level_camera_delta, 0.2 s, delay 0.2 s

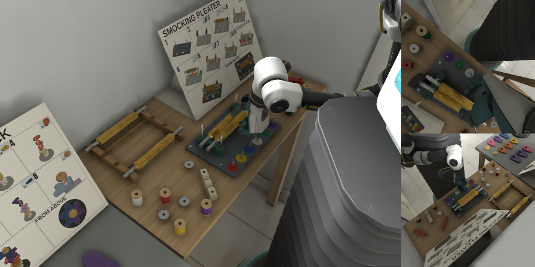R 136 711 756, -59 67 46, 54 75 -39, 36, tips 15 22 124, 23 72 125, 7 73 125, -10 40 66, -21 39 59. Base. Camera 789, 2 71 70, 100 -3 0

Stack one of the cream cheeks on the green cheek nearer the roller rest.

R490466499494524501499t500500500i499500500m500500500r500500500l501500500 B500500500
